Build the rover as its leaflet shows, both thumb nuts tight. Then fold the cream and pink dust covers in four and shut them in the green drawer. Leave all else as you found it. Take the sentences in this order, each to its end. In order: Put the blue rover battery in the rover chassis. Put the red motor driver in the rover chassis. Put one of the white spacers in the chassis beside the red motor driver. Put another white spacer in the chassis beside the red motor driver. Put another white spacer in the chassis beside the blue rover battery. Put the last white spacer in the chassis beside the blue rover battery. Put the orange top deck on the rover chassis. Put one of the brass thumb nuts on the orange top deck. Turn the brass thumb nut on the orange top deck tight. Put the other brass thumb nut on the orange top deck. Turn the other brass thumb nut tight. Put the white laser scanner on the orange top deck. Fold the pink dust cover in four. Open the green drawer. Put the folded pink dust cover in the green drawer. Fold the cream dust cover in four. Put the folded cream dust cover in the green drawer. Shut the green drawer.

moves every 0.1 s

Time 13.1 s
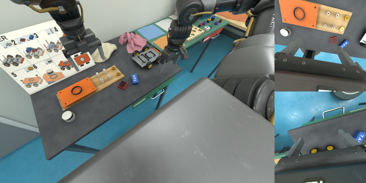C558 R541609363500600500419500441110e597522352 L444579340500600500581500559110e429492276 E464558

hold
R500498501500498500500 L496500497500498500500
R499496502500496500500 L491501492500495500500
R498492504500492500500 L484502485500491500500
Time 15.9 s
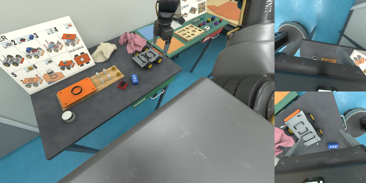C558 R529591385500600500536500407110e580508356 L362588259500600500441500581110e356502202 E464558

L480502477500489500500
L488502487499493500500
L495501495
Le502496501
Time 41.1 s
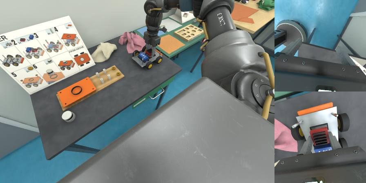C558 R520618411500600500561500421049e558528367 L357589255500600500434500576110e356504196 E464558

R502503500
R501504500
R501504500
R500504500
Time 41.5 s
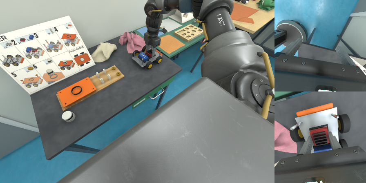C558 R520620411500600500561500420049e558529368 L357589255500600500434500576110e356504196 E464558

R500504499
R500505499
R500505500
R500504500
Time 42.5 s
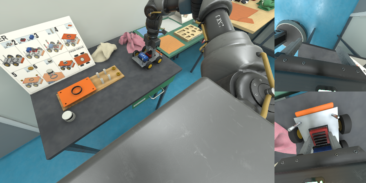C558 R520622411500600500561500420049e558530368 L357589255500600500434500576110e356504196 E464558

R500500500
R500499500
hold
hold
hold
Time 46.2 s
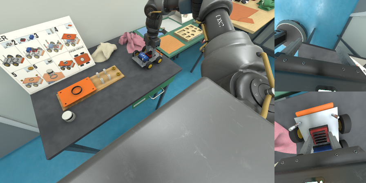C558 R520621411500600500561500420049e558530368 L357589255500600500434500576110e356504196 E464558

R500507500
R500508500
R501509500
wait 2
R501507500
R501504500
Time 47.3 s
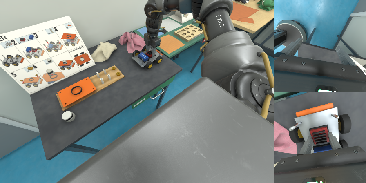C558 R520621411500600500561500420049e558530368 L357589255500600500434500576110e356504195 E464558

R500499499
hold
hold
R500501500
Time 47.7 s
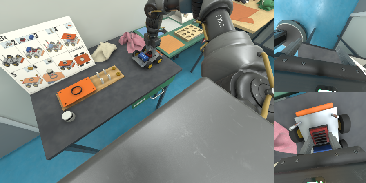C558 R520621411500600500561500420049e559530368 L357589255500600500434500576110e356504196 E464558

R500502500
hold
hold
R500501500500500500513
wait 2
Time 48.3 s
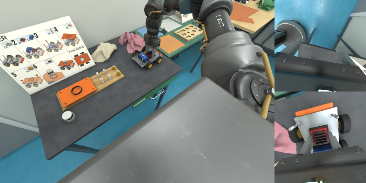C558 R520621411500600500561500420054e558530368 L357589255500600500434500576110e356504196 E464558

hold
hold
hold
R500491500
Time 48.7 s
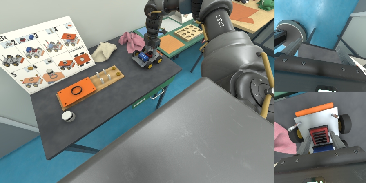C558 R520621411500600500561500420062e558530368 L357589255500600500434500576110e356504196 E464558

R500482500
R500470499
R499464498500500500495
R492465493
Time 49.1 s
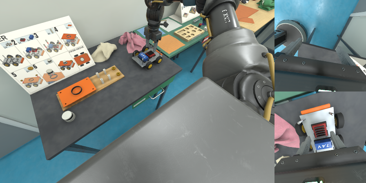C558 R520609410500600500561500420057e560524367 L357589255500600500434500576110e356504196 E464558

R483474487500500500491e494482497
R473486480
R466494475500500499496
R463499472
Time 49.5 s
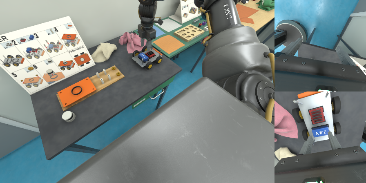C558 R508604401500600501561500420049e556519366 L357589255500600500434500576110e355504196 E464558

R463499472500500500496
R463499472e479493499
R463498472e475488497
R463499472e473490497
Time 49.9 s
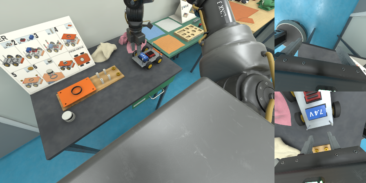C558 R495603391500600501561500420045e547517365 L357589255500600500434500576110e355504196 E464558

R463501471499500500496e473496498
R464505472e473502499
R464507471500500501497e471503498
R464507472
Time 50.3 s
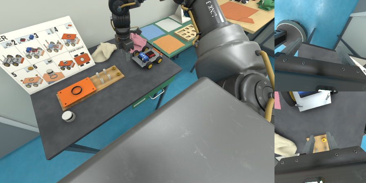C558 R478605378500600501560501420038e536516364 L357589255500600500434500576110e356504196 E464558

R464507471
R464508471499500500500
R464508472499500500496
R465509472
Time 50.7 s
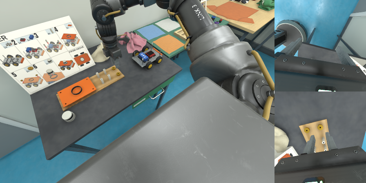C558 R463608366500600500560500420034e522518363 L357589255500600500434500576110e356504196 E464558

R467511474
R474517479
R481522485e479512495
R491525493
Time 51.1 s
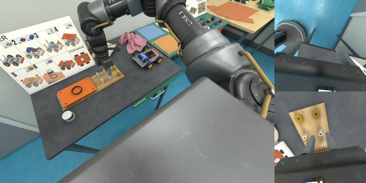C558 R453616358500600500560500420034e510523360 L357589255500600500434500576110e356504196 E464558

R497524498
R500519499
R500511500
R500505500
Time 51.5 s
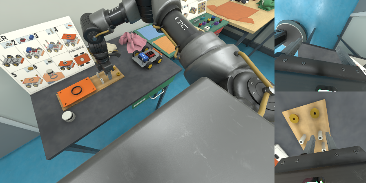C558 R452623358500600500560500420034e508528360 L357589255500600500434500576110e356504196 E464558

hold
R500500500
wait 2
R500500500500500500466
hold
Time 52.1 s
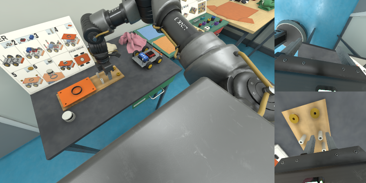C558 R452623358500600500560500420029e508529360 L357589255500600500434500576110e356504196 E464558

hold
hold
hold
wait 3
R501492500
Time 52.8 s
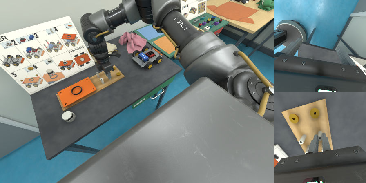C558 R452623358500600500560500420013e508529360 L357589255500600500434500576110e356504196 E464558

R501483500
R502472501
R505466504
R512467512
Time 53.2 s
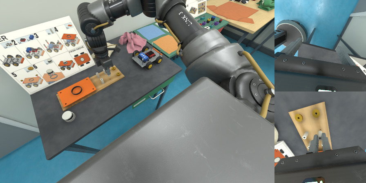C558 R453615359500600500560500420013e511522360 L357589255500600500434500576110e356504196 E464558

R520474520
R527480526e526484504
R530483530
R531484530
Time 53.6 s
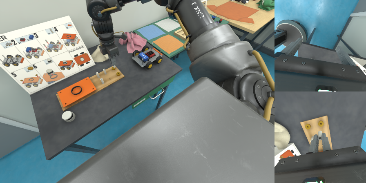C558 R463603369500600500560500420013e521515361 L357589255500600500434500576110e356504196 E464558

R531484530
R531484531
R531486531
R532489531
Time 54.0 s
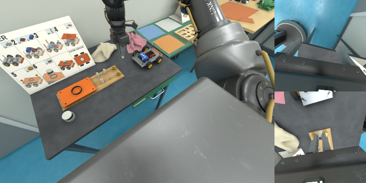C558 R476597381500600500560500420013e533512363 L357589255500600500434500576110e356504196 E464558

R533493532e521495501
R533496532
R532499532
R533500533
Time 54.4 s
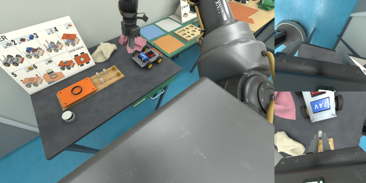C558 R489595395500600499561500420013e541512364 L357589255500600500434500576110e356504196 E464558

R533500533
R533500532
R533500532
R533500533
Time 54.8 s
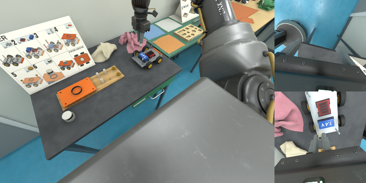C558 R503595408500600499560500420013e545514364 L357589255500600500434500576110e356504196 E464558

R532500533
R531500531e494504501
R530501530
R527503525
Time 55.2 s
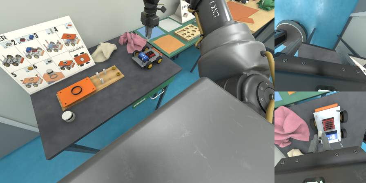C558 R516595421500600499560500420013e542516365 L357589255500600500434500576110e356504196 E464558

R522507519
R514507512
R509506507
R504503503
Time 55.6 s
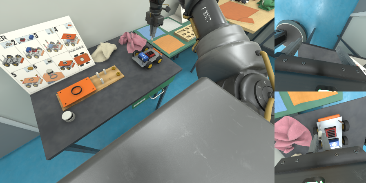C558 R523598427500600500560500420013e540520366 L357589255500600500434500576110e356504195 E464558

hold
hold
hold
R501502500
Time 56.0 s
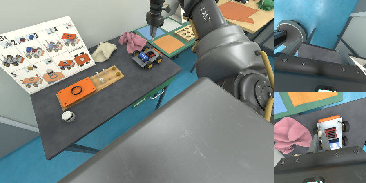C558 R523598427500600500560500420013e540521366 L357589255500600500434500576110e356504196 E464558

R501504500
R501506500
R501507500
R501507500
